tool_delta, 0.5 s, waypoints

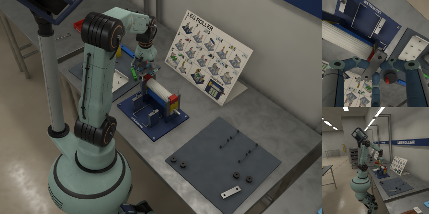R -64 1033 1120, 0 100 0, -65 -1 76, 25, tips 0 -23 132, 16 10 131, -16 10 131. Base. Camera 2076, 0 75 66, 100 0 0

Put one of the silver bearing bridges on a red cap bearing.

R499501524496500501484t500507497i496496497m504496497 B500500500
